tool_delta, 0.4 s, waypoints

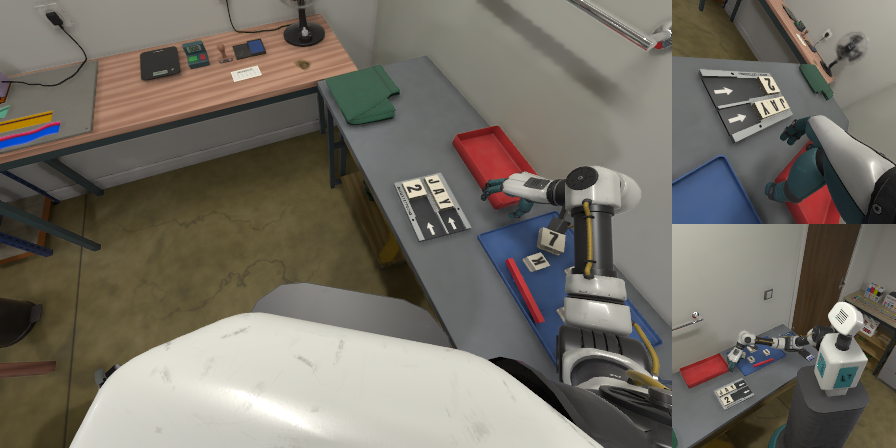R 446 601 356, 6 99 11, -69 -4 73, 68, tips 15 6 124, 23 88 125, 6 89 125, -10 40 66, -22 39 59. Base. Head 10 62. Camera 683, -1 90 45, 100 1 0

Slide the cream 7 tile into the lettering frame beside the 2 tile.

R438342501495476460499t500500500i500500500m500500500r500500500l500500500 B500500500
